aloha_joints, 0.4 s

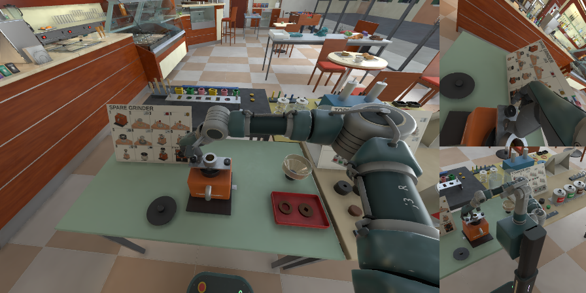R joints 95 20 -99 104 79 -47 24, 478 145 201, 0 0 -100, 42 91 0, 22, tips 15 21 124, 15 72 125, 7 44 74, -10 40 66, -22 39 59. Torso joints 694. Base. Head 6 46. Camera 134 6 636, 69 7 -72, 10 -99 0
[1.663, 0.358, -1.726, 1.808, 1.381, -0.828, 0.411, 0.23, 0.015, 0.021, 0.124, 0.015, 0.072, 0.125, 0.007, 0.044, 0.074, -0.010, 0.040, 0.066, -0.022, 0.039, 0.059, 0.694, 0.000, 0.000, 0.000, 0.100, 0.801]

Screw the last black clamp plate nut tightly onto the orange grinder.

[1.524, 0.301, -1.558, 1.538, 1.903, -1.035, -0.659, 0.23, 0.015, 0.021, 0.124, 0.015, 0.072, 0.125, 0.007, 0.044, 0.074, -0.010, 0.040, 0.066, -0.021, 0.039, 0.059, 0.694, 0.000, 0.000, 0.000, 0.100, 0.801]
